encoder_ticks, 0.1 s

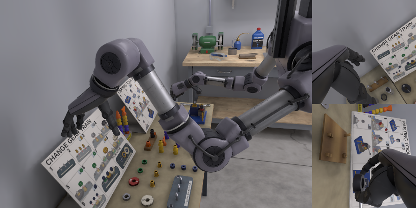R joints 12 31 83 45 -40 -69, 601 -490 90, 53 -41 -75, 69 72 9, 21, tips 14 22 124, 23 71 125, 5 45 63, -12 42 56, -28 39 51. L joints 54 27 96 28 -113 3, 593 425 437, 0 0 -100, -100 0 0, 96, tips 15 12 123, 26 -105 124, 5 -106 125, -16 -106 122, -40 -102 103. Torso joints 649. Base. Camera 272 868 759, 28 -85 -45, -96 -28 -8
2179,2399,2991,2562,1598,1260,21,14,22,124,23,71,125,5,45,63,-12,42,56,-28,39,51,2664,2355,3143,2368,766,2084,96,15,12,123,26,-105,124,5,-106,125,-16,-106,122,-40,-102,103,649,0,0,2048

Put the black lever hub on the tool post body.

2061,2440,3161,2481,1594,1414,6,17,44,119,21,50,119,5,45,63,-11,41,56,-27,39,51,2663,2355,3144,2367,766,2083,96,15,12,123,26,-105,124,5,-106,125,-16,-106,122,-40,-102,103,649,0,0,2048
